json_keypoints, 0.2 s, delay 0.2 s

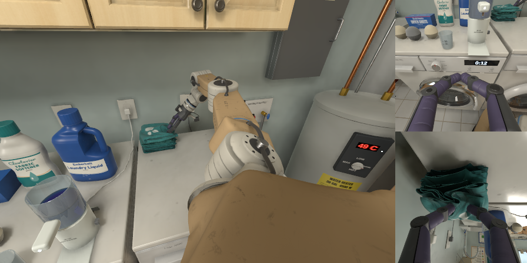R 365 -711 96, 62 19 -76, -35 94 -5, 21, tips 0 -19 146, 0 18 147. L 338 31 61, 54 -73 -41, -81 -59 0, 0, tips 0 7 145, 0 -7 146. Base. Head -75 32. Camera 47 -89 500, 23 -82 -52, -96 -27 0
{"right": {"points": [290.5, -734.1, 187.4, 371.8, -730.4, 96.9, 357.7, -692.4, 94.9], "thumb": [0.0, -19.2, 145.9], "index": [0.0, 18.0, 147.1]}, "left": {"points": [273.4, 119.5, 110.3, 330.0, 25.5, 60.7, 346.1, 37.3, 60.7], "thumb": [0.0, 6.8, 144.9], "index": [0.0, -6.9, 146.3]}, "base": [0.0, 0.0, 0.000], "head": [-1.302, 0.550]}

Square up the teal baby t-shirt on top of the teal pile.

{"right": {"points": [287.3, -735.2, 197.6, 368.5, -731.4, 107.0, 354.4, -693.5, 104.9], "index": [0.0, 17.9, 147.2]}, "left": {"points": [273.4, 119.7, 110.1, 330.1, 25.6, 60.7, 346.2, 37.4, 60.7], "thumb": [0.0, 4.1, 143.7], "index": [0.0, -3.4, 144.5]}, "base": [0.1, -0.2, 0.000]}
